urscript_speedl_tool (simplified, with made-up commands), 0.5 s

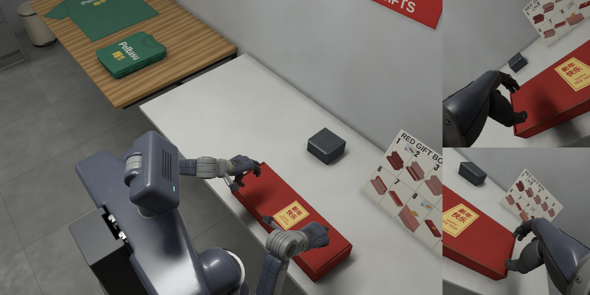R 208 1200 652, 17 98 12, 79 -21 58, 51, tips 16 14 125, 24 79 125, 6 79 126, -10 40 66, -21 39 59. L 16 1200 919, 20 97 14, -79 24 -56, 50, tips 15 -14 124, 23 -80 125, 6 -79 125, -10 -40 66, -22 -39 60. Base. Camera 1382, -5 74 67, 100 7 0

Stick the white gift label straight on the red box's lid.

right: speedl(in_tool([-0.001, -0.001, -0.002, 0.00, 0.01, 0.01]), a=5)
right: rq_move(119)
right: set_thumb([0.000, 0.000, 0.000])
right: set_index([0.000, 0.000, 0.000])
right: set_middle([0.000, 0.000, 0.000])
right: set_ring([0.000, 0.000, 0.000])
right: set_little([0.000, 0.000, 0.000])
left: speedl(in_tool([-0.002, -0.001, -0.001, 0.00, 0.00, 0.00]), a=5)
left: rq_move(122)
left: set_thumb([0.000, 0.000, 0.000])
left: set_index([0.000, 0.000, 0.000])
left: set_middle([0.000, 0.000, 0.000])
left: set_ring([0.000, 0.000, 0.000])
left: set_little([0.000, 0.000, 0.000])
set_base([0.000, 0.000, 0.000])
